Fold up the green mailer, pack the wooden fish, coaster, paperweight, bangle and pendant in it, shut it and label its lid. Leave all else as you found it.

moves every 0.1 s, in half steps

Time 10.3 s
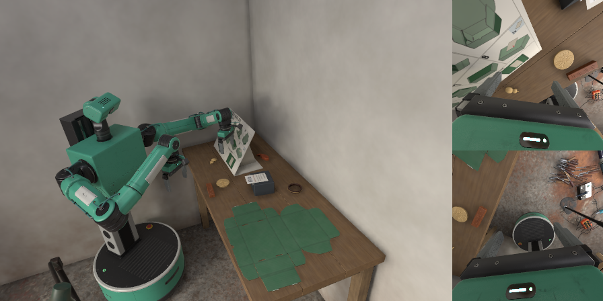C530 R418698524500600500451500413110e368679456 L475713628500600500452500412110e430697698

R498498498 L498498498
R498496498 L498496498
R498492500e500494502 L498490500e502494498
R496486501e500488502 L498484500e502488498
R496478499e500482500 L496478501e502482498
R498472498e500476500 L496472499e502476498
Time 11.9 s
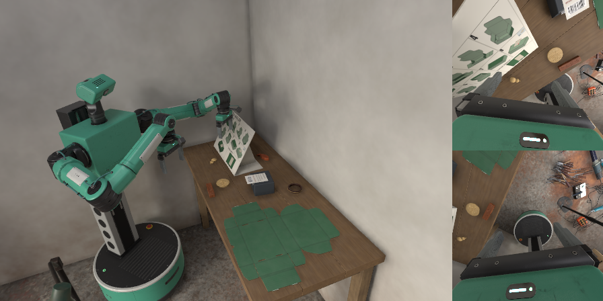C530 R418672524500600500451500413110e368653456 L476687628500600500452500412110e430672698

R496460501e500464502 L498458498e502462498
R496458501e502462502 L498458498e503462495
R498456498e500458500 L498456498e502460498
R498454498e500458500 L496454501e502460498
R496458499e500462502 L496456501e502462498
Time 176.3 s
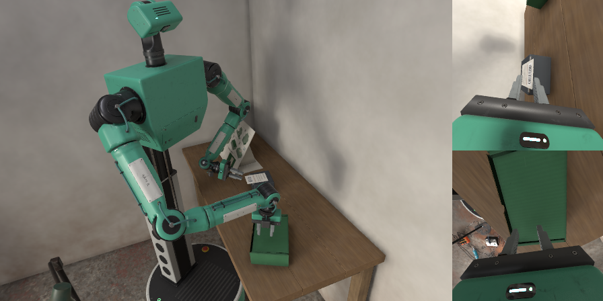C530 R514726462495599508599507485040e433663422 L497731577592522467479598507024e497651634

R549494426508502485500 L537528489496498487500e480518494
R545496432509502487500 L538512486499500494500
R528496456505500491500 L524502491
L505500497500500500500
hold
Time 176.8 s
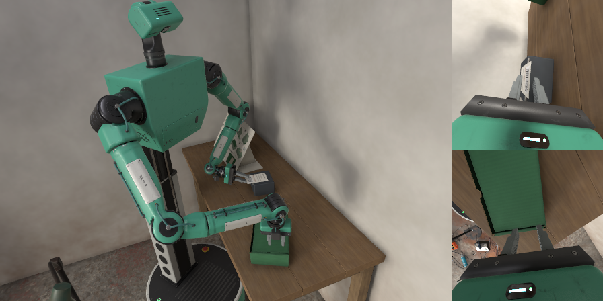C530 R522726450502599513599500485040e433660417 L503734575593517468483598506024e495653633

hold
hold
L499498498
R499500498
R497500499 L499498498
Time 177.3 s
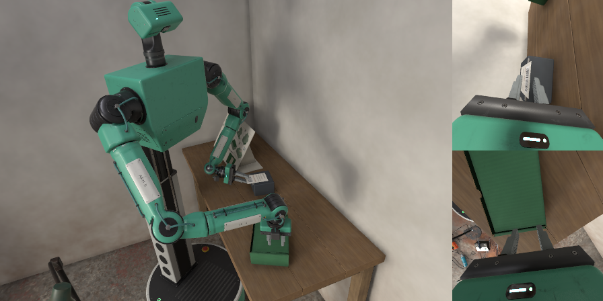C530 R522726450502599513599500484040e433660417 L503734574593518468483598506024e495653633

hold
hold
hold
R501500497502500499474 L497498499500500500476
R504498498502502499500 L496494500
R502498499500502500500 L490470503
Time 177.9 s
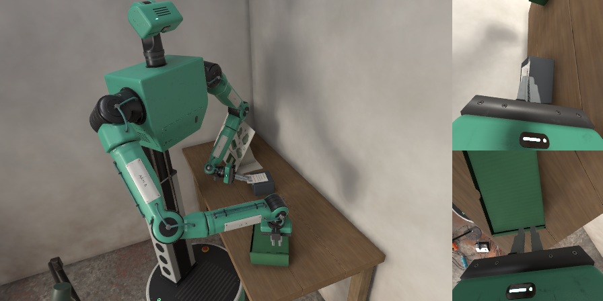C530 R523726450503599514599500484014e433660417 L503732574593518468483598505000e496653633

L482444504
L476430496
L480430481501502497500e497472526
L490448447501506497500e495490509
L501470415500508500500
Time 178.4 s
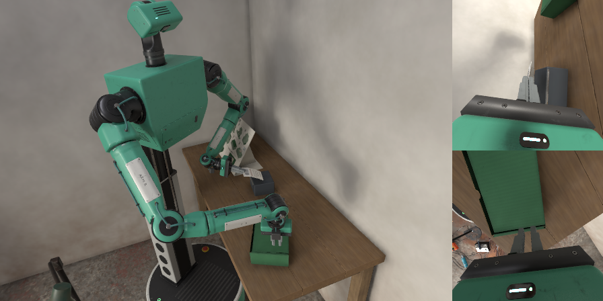C530 R523726450502599513599500484014e433659417 L499717569592518466483598506000e496647639

L509486398500510500500
R499498498 L511494395500510500500
L511498397500510500500
L511498397500510500500
L510496395500510500500e513536449
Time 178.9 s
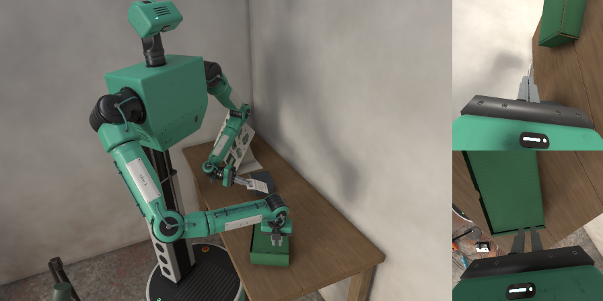C530 R523726450502599513599500484014e433659417 L503716538589518457484598508000e497656628

L510496395501510502500e516536446
L512498396501510502500e512532446
L512498396500510500500e508530443
L511498397500510500500e508530438
L511498397501510502500e510528438
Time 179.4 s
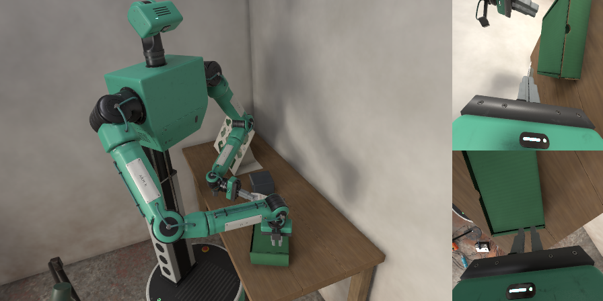C530 R523726450502599513599500484014e433660417 L507716509584519450484598510000e500666612

L511498397501510502500e511526435
L511496397501510502500
L511496397501510502500
L510500400500510500500
L508514410498508501500
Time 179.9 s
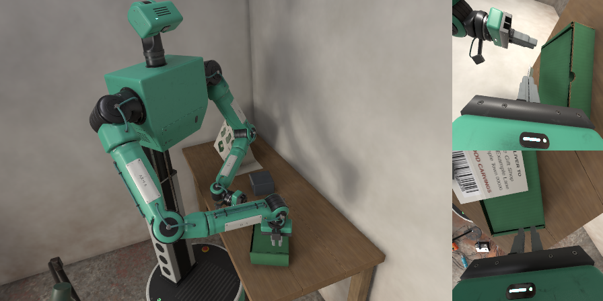C530 R523726450502599513599500484014e433660417 L511716480580520443484598512000e501672593

L506528429501508502500e503512437
L501546460e498508454
L497556488e489510472
L496536502
L497510504
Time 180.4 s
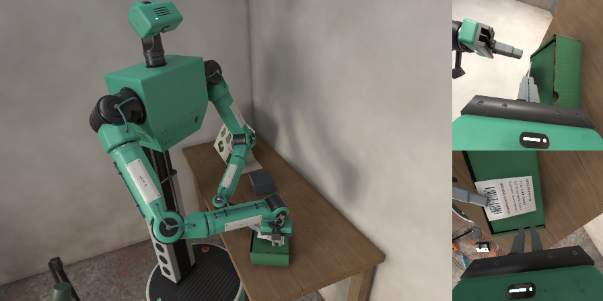C530 R523726450502599514599500484014e433660417 L511727472578521441484598513000e500675583

hold
hold
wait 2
R499498503
R499496503 L499498503
hold
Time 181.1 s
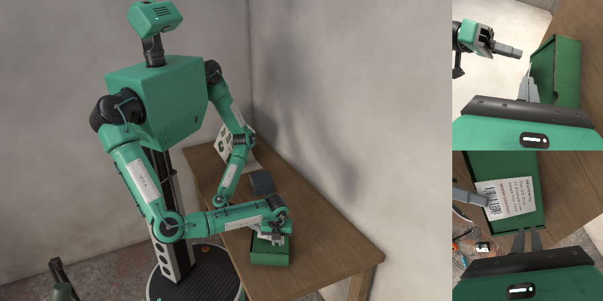C530 R523726450502599514599500484014e433660417 L511727473578521441483598513000e500675583

hold
hold
L496500506
L495502513
L496510511
L495516504
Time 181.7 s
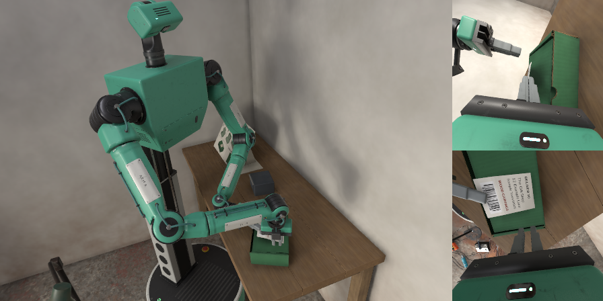C530 R523726450502599513599500484014e433660417 L511728474578521441483598513000e499675584

L494520501
L494520501
L496512500
hold
hold
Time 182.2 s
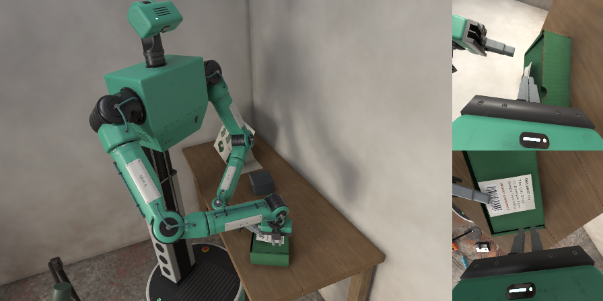C530 R523726450502599514599500484014e433660417 L510732474578521441483598513000e498676582

R510508544
R521520585
R523536589
R519546571
R508538540
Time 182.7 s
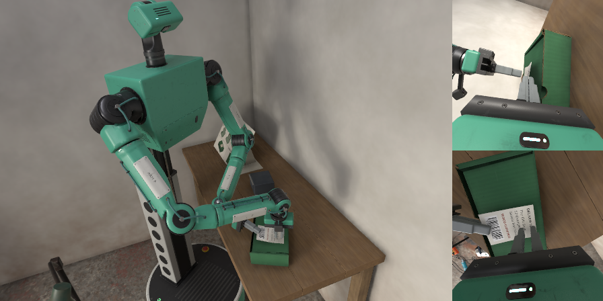C530 R528734467502599513599500484014e441662429 L510732475578521441483598513000e498676582

R497526512
R494512501
hold
R493508499501500502500
hold
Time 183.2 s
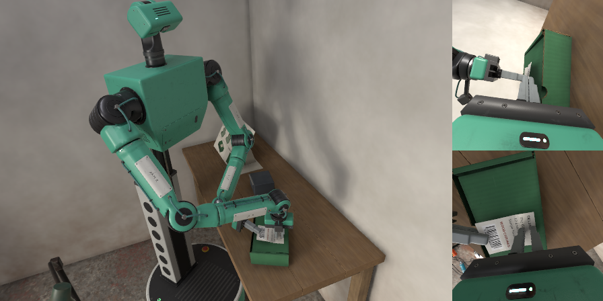C530 R528736469503599513599499484014e441663431 L510732475578521441483598513000e498676582

L498498501500500500514
hold
hold
hold
L495498503
